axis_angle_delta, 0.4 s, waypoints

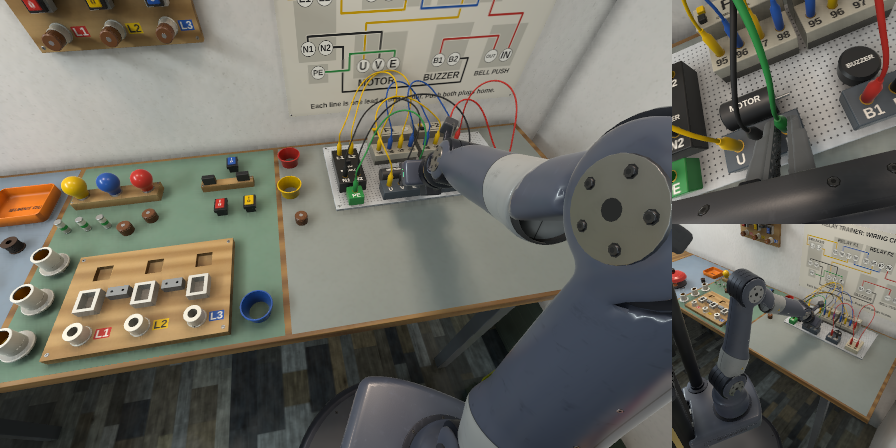R 558 184 60, 61 27 -75, 41 -91 0, 10. Base. Head 20 52. Camera 10 179 546, 58 21 -79, 34 -94 0

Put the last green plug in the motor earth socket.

position: 0.0 -0.1 -1.7; rotation: -0.31 0.95 0.04 1.3; gripper: 0.0
base: 0.0 0.0 0.0
head: -0.7 0.0
